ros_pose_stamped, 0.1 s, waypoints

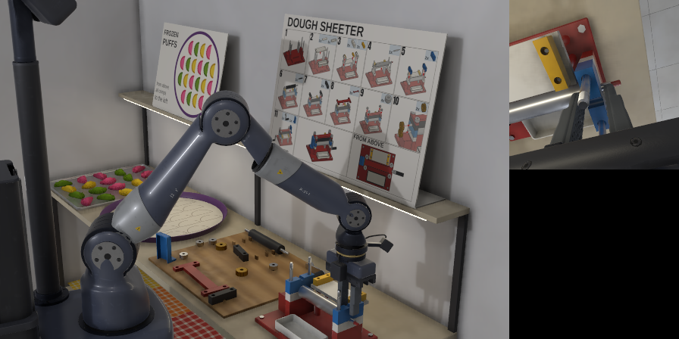R 533 -191 910, 0 0 -100, 18 -98 0, 25. Base. Camera -227 -1352 1669, 40 87 -31, 91 -42 0
pose: {position: {x: 0.5333, y: -0.1910, z: 0.9104}, orientation: {x: 0.996, y: 0.090, z: 0.000, w: 0.002}}
gripper: {position: 0.0254}
base: {forward: 0.0000, left: 0.0000, turn_left: 0.000}

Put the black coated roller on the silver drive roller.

pose: {position: {x: 0.5335, y: -0.1877, z: 0.9423}, orientation: {x: 0.996, y: 0.084, z: -0.002, w: 0.000}}
base: {forward: 0.0005, left: 0.0006, turn_left: 0.000}
